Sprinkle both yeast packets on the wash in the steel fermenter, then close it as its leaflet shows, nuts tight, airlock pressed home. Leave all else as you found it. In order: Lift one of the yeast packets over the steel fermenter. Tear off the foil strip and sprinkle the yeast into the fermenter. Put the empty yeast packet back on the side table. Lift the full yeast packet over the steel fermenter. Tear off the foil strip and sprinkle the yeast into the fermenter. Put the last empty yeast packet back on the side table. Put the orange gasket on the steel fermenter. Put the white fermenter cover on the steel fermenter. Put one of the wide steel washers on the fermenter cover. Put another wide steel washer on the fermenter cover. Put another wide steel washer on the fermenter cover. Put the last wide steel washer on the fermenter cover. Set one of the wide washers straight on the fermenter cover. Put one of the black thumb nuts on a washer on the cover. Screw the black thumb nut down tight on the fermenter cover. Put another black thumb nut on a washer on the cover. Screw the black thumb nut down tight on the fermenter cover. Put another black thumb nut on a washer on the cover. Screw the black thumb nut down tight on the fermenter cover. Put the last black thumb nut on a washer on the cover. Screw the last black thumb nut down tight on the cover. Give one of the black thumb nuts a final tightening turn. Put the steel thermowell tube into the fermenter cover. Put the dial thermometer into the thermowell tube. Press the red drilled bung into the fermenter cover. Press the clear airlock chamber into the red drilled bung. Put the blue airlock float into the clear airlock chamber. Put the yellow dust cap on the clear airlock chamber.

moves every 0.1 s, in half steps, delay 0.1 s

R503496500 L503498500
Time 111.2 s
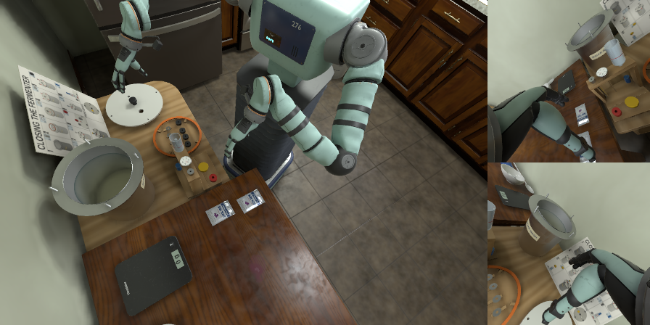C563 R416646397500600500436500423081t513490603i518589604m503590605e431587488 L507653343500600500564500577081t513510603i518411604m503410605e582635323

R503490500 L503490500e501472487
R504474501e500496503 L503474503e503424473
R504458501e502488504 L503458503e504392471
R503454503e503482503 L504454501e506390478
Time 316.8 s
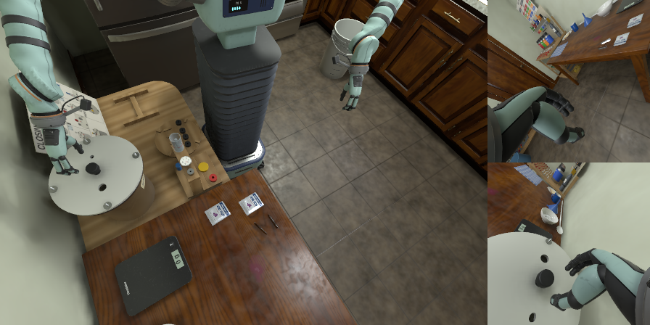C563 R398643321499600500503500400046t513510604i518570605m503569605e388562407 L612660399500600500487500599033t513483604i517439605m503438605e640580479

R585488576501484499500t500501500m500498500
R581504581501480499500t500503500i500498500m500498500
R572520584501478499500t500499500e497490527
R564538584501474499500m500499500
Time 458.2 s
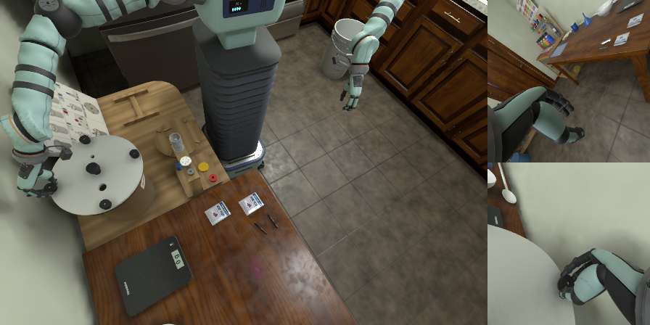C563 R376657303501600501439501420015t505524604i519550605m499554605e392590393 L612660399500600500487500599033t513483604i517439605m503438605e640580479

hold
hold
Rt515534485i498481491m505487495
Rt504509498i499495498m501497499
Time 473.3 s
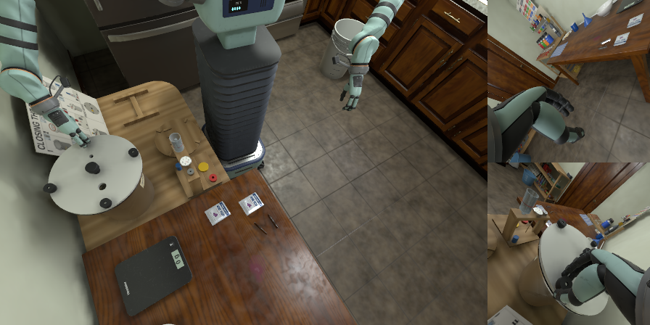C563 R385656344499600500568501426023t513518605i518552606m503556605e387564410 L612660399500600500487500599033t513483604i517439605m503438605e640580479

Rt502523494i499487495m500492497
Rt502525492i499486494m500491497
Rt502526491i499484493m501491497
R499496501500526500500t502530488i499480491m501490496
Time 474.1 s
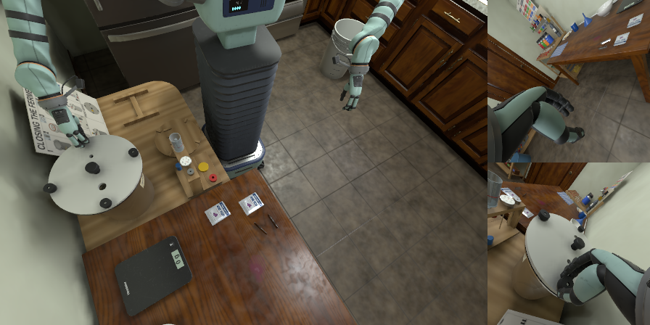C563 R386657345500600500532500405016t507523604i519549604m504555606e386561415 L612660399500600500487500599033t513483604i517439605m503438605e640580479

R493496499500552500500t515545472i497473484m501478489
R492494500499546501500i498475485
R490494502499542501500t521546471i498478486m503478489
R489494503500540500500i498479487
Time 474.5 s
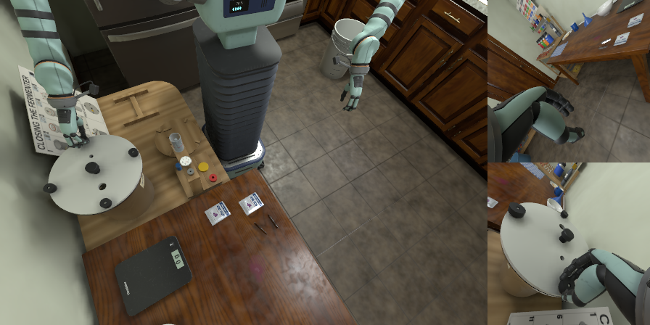C563 R387657344500600500496500400013t500523603i518543603m499555605e388557414 L613660399500600500487500599033t513483604i517439605m503438605e640580479

R489496503500538500500
R489496503500526503500t526545471m504477488
R489494506
Rt529545471m503476488
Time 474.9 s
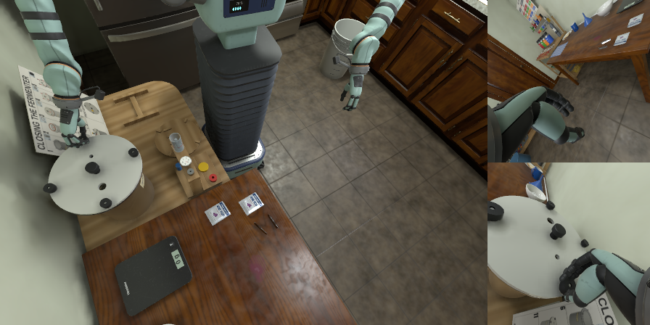C563 R387657344501600500475500403011t496525601i518541603m502556606e390554411 L613660399500600500487500599033t513483604i517439605m503438605e640579479

hold
Rt524540478i498484490m502480490
Rt511516497i499494497m500492497
Rt500499500i500501500m499500500
Rt500498500m500501500
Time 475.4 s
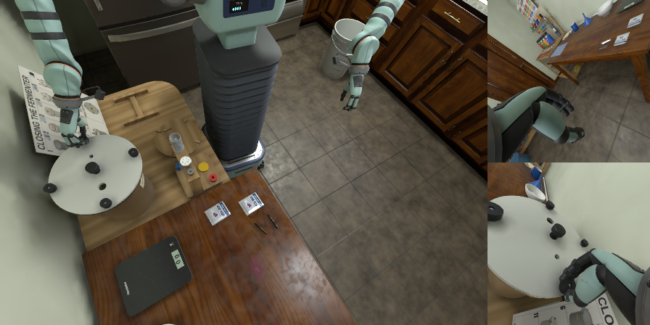C563 R387657344501600500475500403012t496525601i519542603m502557606e390554411 L612660399500600500487500599033t513483604i517439605m503438605e640579479

Rt500498500i500501500m500501500
Rt501498500i500501500m500502500
Rt503495500i500506500m500504499
Rt509491502i500516501m501509499
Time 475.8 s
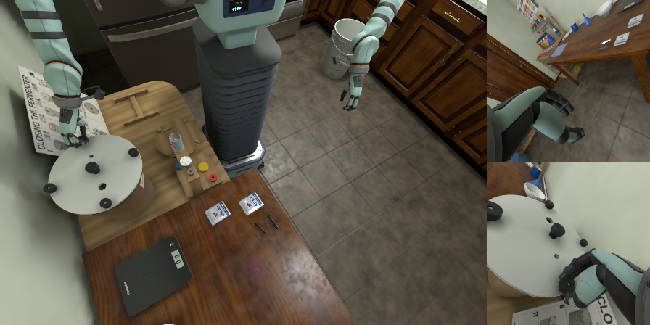C563 R386657344500600500474500403017t496522601i520545604m502559606e391554411 L612660399500600500487500599033t513483604i517439605m503438605e640579479

Rt512489503i498524501m501512499
Rt511493502i497525500m501507500
Rt508497501i497513500m501501500
Ri499501500m501497500
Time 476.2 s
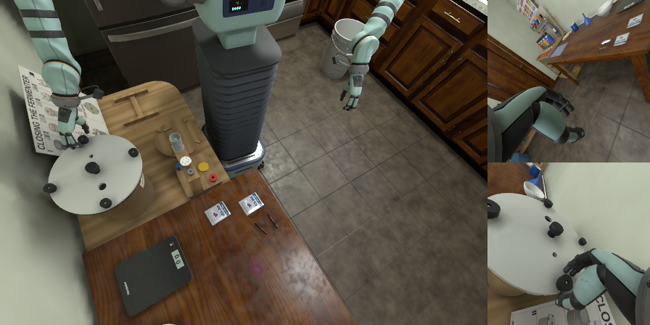C563 R385656344500600500474500403043t507512604i518567605m503570605e391554411 L612660399500600500487500599033t513483604i517439605m503438605e640579479

R501498501i500495501
Rt502500501
Rt501500500
hold
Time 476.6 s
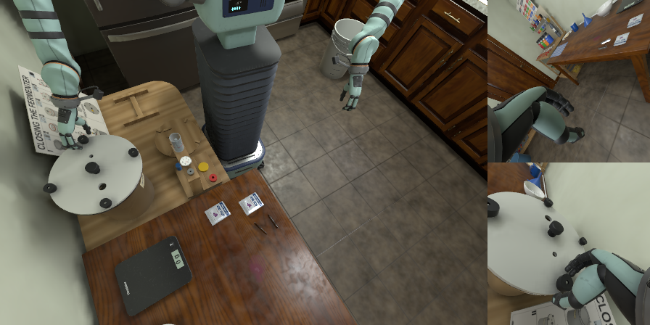C563 R385657344500600500474500403043t512512605i517567605m504567605e391554411 L612660399500600500487500599033t513483604i517439605m503438605e640580479

hold
R500480503
R500464503
R500462503
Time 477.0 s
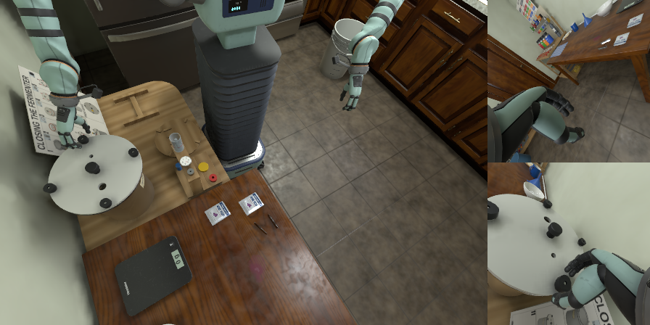C563 R385654344500600500474500403042t512512604i517566605m504567605e391553411 L612660399500600500487500599033t513483604i517439605m503438605e640580479

R502466504
R501478501
hold
hold
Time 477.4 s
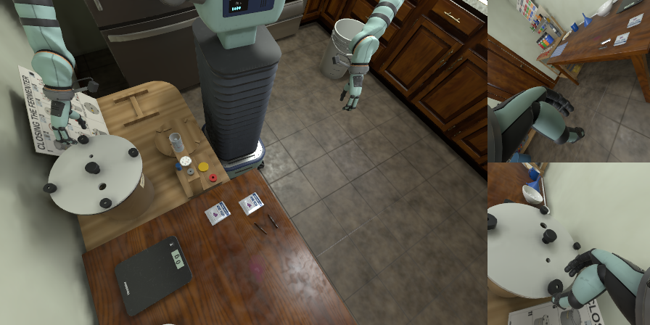C563 R385649344500600500474500403042t512512604i517566605m504567605e394548412 L612660399500600500487500599033t513483604i517439605m503438605e640580479

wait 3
R500496503
hold
hold
B501501498
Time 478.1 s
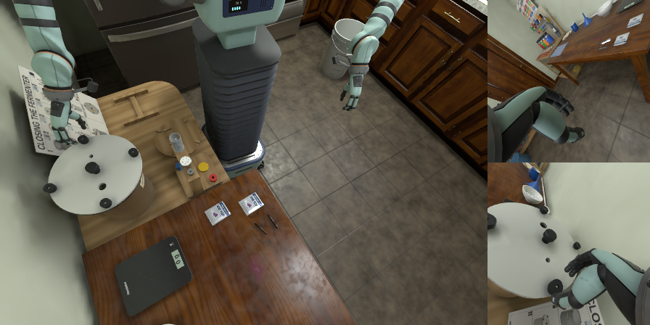C563 R385649344500600500474500403042t512512604i517566605m504567605e394548412 L612660399500600500487500599033t513483604i517439605m503438605e640580479

B503503491
B506507480
R501496501 B510511470
B513515461
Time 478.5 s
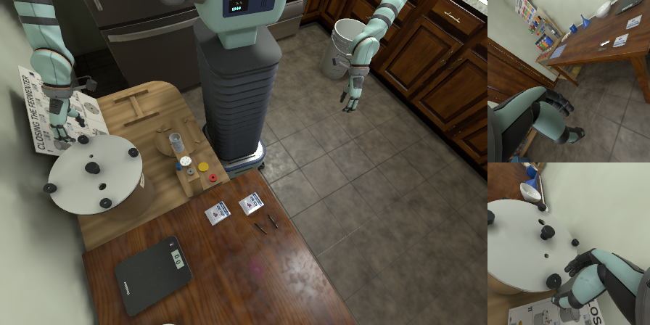C563 R383649347500600500471500404042t512512604i517566605m504567605e394548415 L611660395500600500490500600033t513483604i517439605m503438605e642580474

B516518452
B519520444
B522522437
B524524431
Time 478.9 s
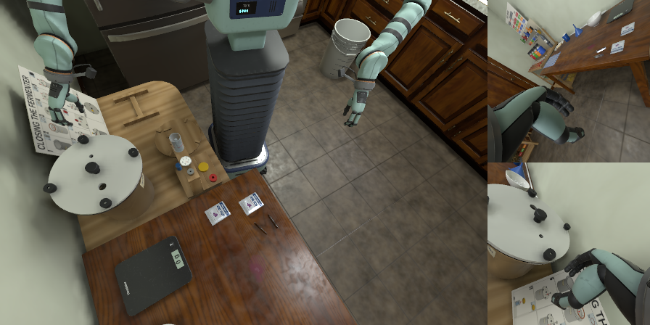C563 R377649363500600500458500409042t512512604i517566605m504567605e397548427 L610660377500600500505500600033t513483604i517439605m503438605e651580451

B525526427
B526527423
B527527422
B527527421
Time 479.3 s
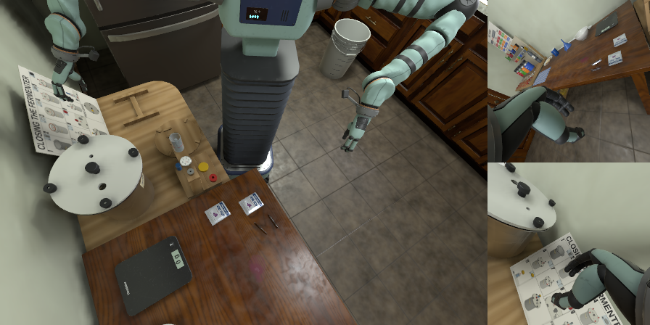C563 R371649390500600500437500423042t512512604i517566605m504567605e408548451 L600660346500600500530500596033t513483604i517439605m503438605e659580402

B526527422
B526526425
B525525428
B522524433
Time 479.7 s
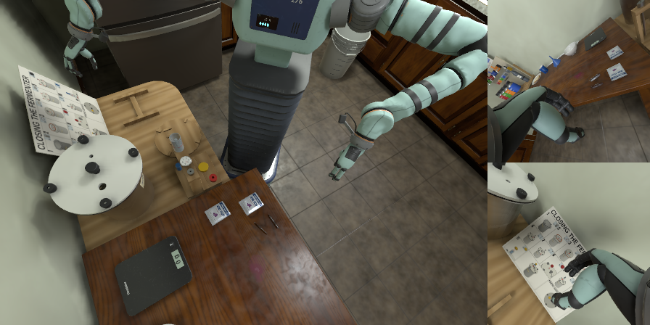C563 R372649417500600500420500440042t512512604i517566605m504567605e422548467 L585660321500600500551500586033t513483604i517439605m503438605e655580362

B520522440
B518519447
B515516455
B512512465
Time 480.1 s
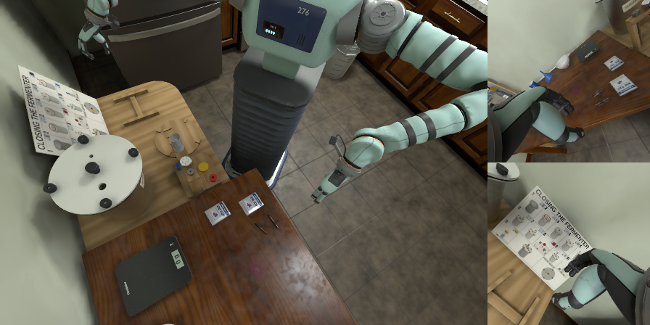C563 R377649435500600500412500453042t512512604i517566605m504567605e432548475 L571660305500600500564500577033t513483604i517439605m503438605e649579339

B508509475
R499500504 B505506484
hold
hold
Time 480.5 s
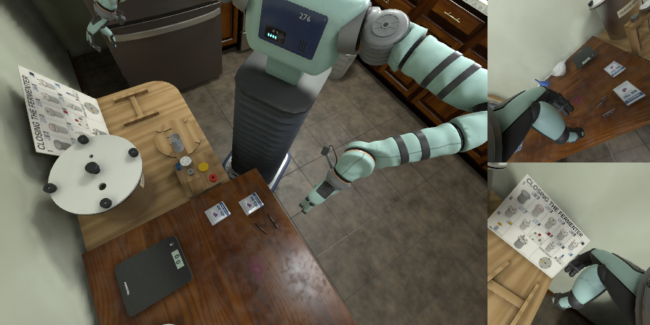C563 R380649444500600500408500461042t512512604i517566605m504567605e439548479 L562660298500600500571500571033t513483604i517439605m503438605e643579326

hold
hold
hold
hold
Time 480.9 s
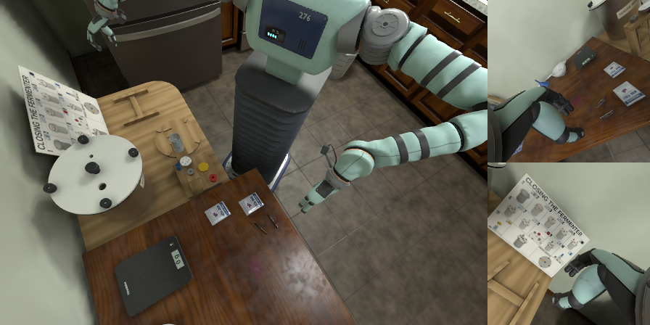C563 R380649444500600500408500461042t512512604i517566605m504567605e438548479 L562660299500600500570500571033t513483604i517439605m503438605e643580326

hold
hold
hold
R512496489
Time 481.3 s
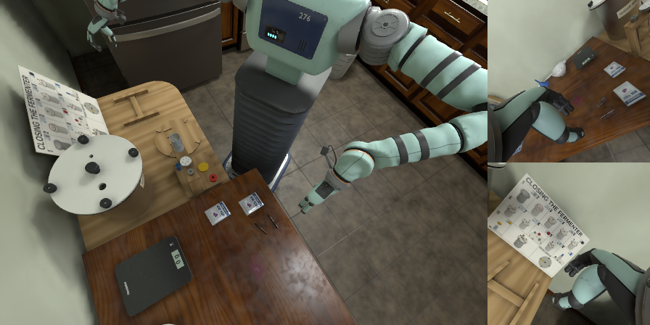C563 R380649444500600500408500461042t512512604i517566605m504567605e438548479 L562660299500600500570500571033t513483604i517439605m503438605e643580326

R523496472t501506500i500496500m500498500
R537496453500498500500t500501500i500499500m500499500
R548496438500496500500
R556494426t500498500
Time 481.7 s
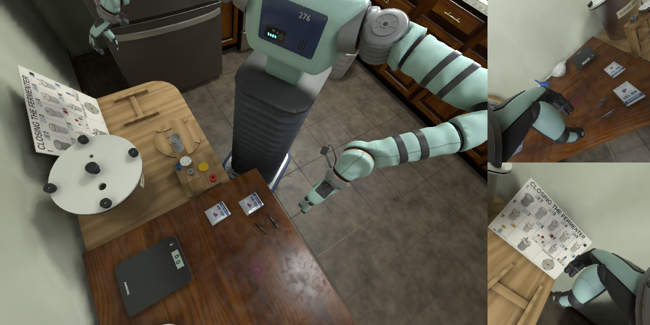C563 R385649436500600500408500460038t513514604i517565605m504566605e438547477 L562660299500600500570500571033t513483604i517439605m503438605e643580326

R562494419500498500500
R564496417500496500500
R564498417499496499500
R562496416499496499500
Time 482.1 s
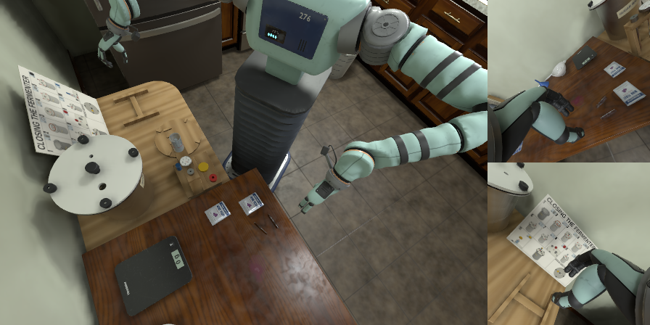C563 R399649418500600501409500458040t512513604i517565605m504566605e434553477 L562660298500600500570500571033t513483604i517439605m503438605e643580326

R562496416
R564496417499498501500
R562496419499496501500
R561496417
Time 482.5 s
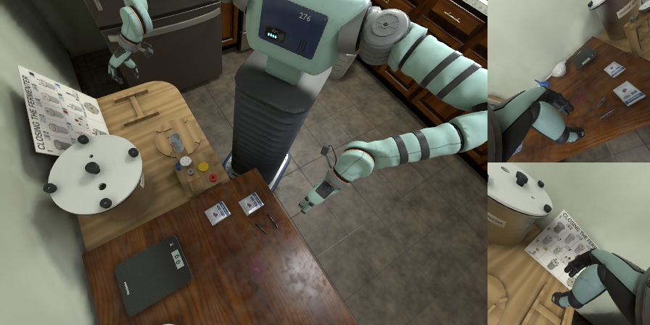C563 R411649402500600501410500457040t512513604i517565605m504566605e428571479 L562660299500600500570500571033t513483604i517439605m503438605e643580326

R562496416500496500500
R566496414
R565494416500496500500
R564494417
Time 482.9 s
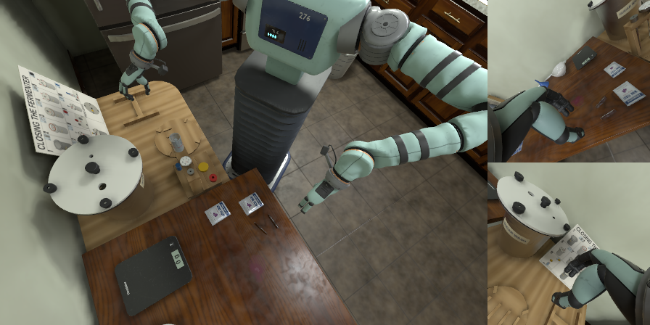C563 R424648383500600501411501455040t512513604i517565605m504566605e422598465 L562660299500600500570500571033t513483604i517439605m503438605e643580326

R564496417499496501500
R564496417
R562496419500496500500
R564496417499496499500
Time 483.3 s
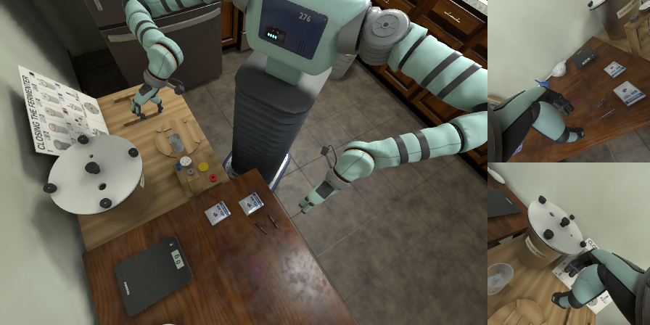C563 R438648364500600501412500452040t512513604i517565605m504566605e423610441 L562660299500600500570500571033t513483604i517439605m503438605e643579326

R564500417499496499500
R562512422499494501500
R563526427499490501500
R558546439499486499500
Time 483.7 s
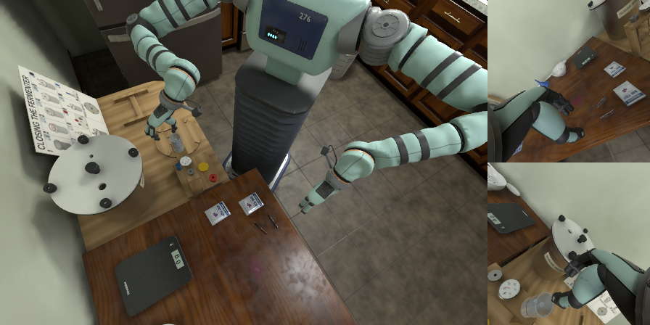C563 R452649345500600501414500449040t512513604i517565605m504566605e431615419 L563660298500600500570500571033t513483604i517439605m503438605e643579326

R551562449499482499500
R542566460497482500500
R532562470497484500500
R522546482499488499500
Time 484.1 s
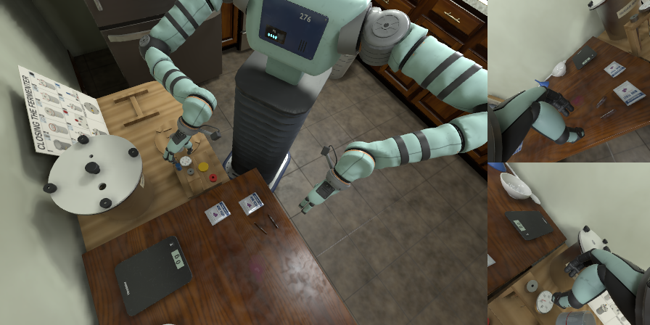C563 R464661332499600501421500439040t512513604i517565605m504566605e440622408 L563660298500600500570500571033t513483604i517439605m503438605e643579326

R512530489499492499500
R505516497
R501504501499498499500
hold
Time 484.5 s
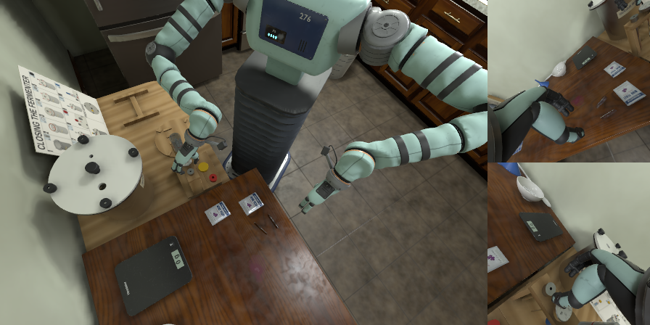C563 R468669329499600501425500434040t512513604i517565605m504566605e443625407 L563660298500600500570500571033t513483604i517439605m503438605e643579326

hold
hold
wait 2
R499496504
hold
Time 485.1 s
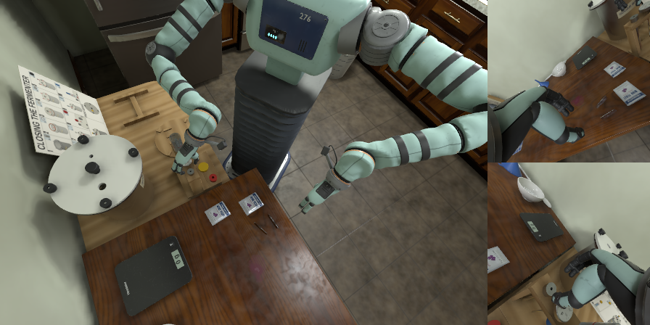C563 R467669329500600500425500434040t512513604i517565605m504566605e443625407 L563660298500600500570500571033t513483604i517439605m503438605e643579326

hold
hold
R499514504
R499530504
R499534504
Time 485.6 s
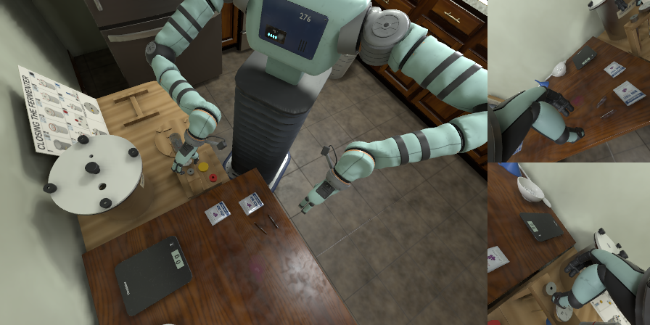C563 R467672329500600501425500434040t512513604i517565605m504566605e444626408 L563660298500600500570500571033t513483604i517439605m503438605e643579326

R499534504499500499500
R499530504
R499524504
R500514503
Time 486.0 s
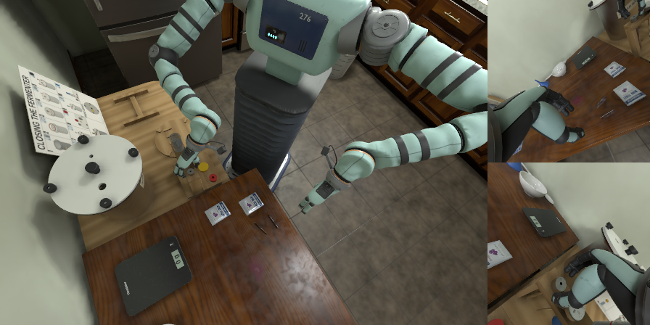C563 R467679329500600500425500434040t512513604i517565605m504566605e444628409 L563660298500600500570500571033t513483604i517439605m503438605e643579326

hold
hold
hold
Rt500505500i500495500m500495500
hold
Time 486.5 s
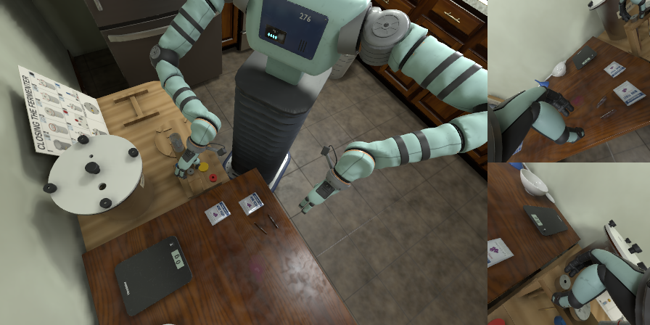C563 R467681329500600500425500434039t513513604i517565605m504565605e445629409 L563660298500600500570500571033t513483604i517439605m503438605e643579326

Ri500495500m500495500
Rt500504500i500495500m500495500
Rt500504500i500495500m500495500
Ri500494500m500495500
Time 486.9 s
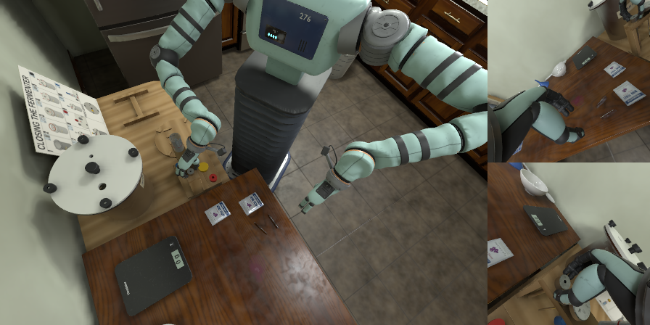C563 R467681329500600500425500434028t513518604i517559605m504559605e445629409 L563660298500600500570500571033t513483604i517439605m503438605e643579326

Rt500504500i500494500m500495500
Rt500504500i501494500m500495500
Rt500504500i500494500m500495500
Rt500499500i500499500m500495500
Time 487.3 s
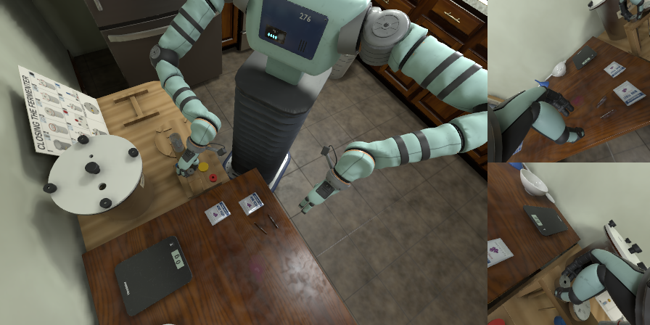C563 R467681329500600500425500434019t513521605i518553606m504553605e445629409 L563660298500600500570500571033t513483604i517439605m503438605e643579326

Ri500500499m500494500
Rt500504499i500495498m500499499
Rt501511497i500490497m500498498
Rt501515497i499489497m500498498
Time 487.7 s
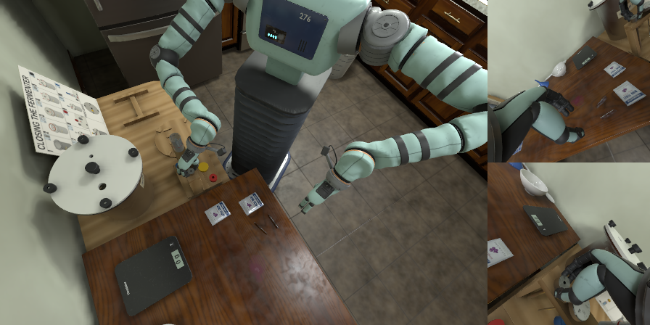C563 R467681329500600500425500434017t513521604i518551605m504550605e445629409 L563660298500600500570500571033t513483604i517439605m503438605e643579326

R500488503
R500470503m500497499e493486493
R500448503e488478492
R499428501i500489497e488476492
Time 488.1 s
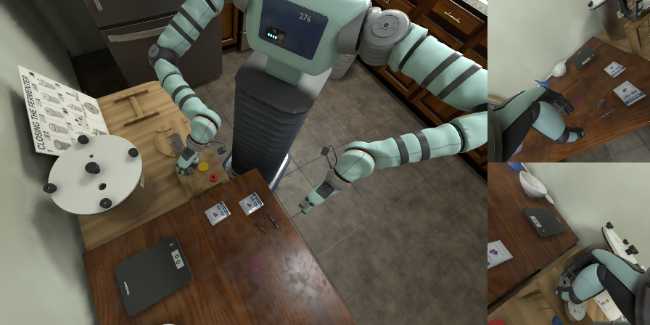C563 R467675329500600500425500434016t512522605i517552606m504550605e443627408 L563660298500600500570500571033t513483604i517439605m503438605e643579326

R499416501t502515496i500488496m500496498e488474489
R500412503t502517495i499487496e488470486
R500408503i499487495m500495498e488468484
R500408503m500496498e489464482
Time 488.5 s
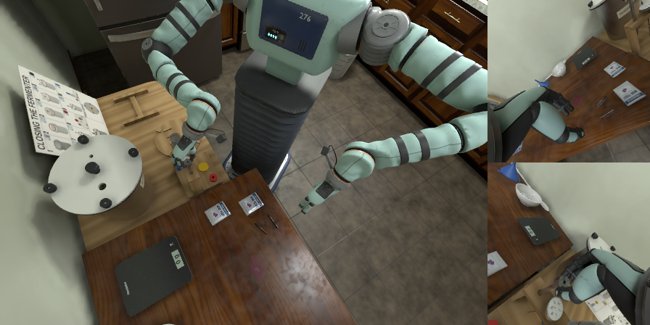C563 R467659329501600500425500434016t512522605i518551606m503550605e441622407 L563660298500600500570500571033t513483604i517439605m503438605e643579326

R496410502e490460481
R490410502500502500500e488454481
R473414500500504500500
R447420496500508500500
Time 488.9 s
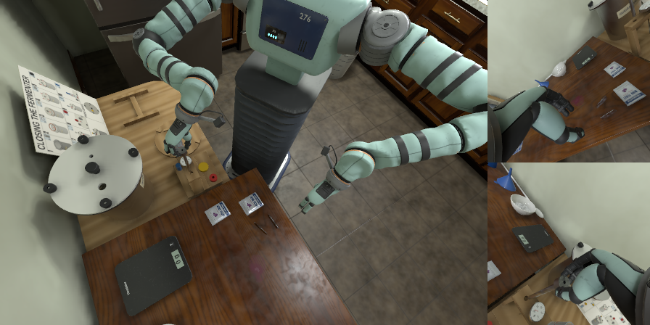C563 R466640329501600500424500435015t512522605i518551606m503549605e438613403 L563660298500600500570500571033t513483604i517439605m503438605e643579326

R426424493500512500500
R417426493500512500500
R416428492500512500500
R416430492500512500500
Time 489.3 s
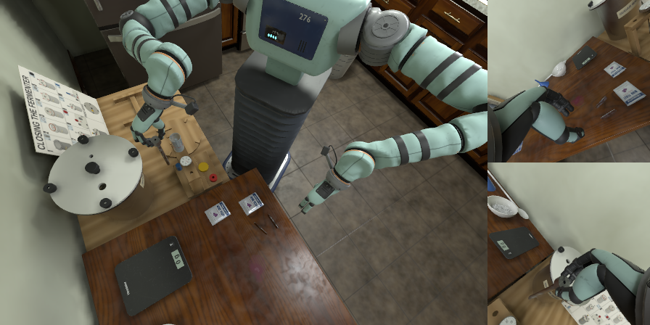C563 R447622327501600500419501442015t512522605i518551606m503549605e433600404 L563660298500600500570500571033t513483604i517439605m503438605e643580326

R413434495500512503500
R409440499500514503500
R402454504499516501500e495482506
R397470510499516501500
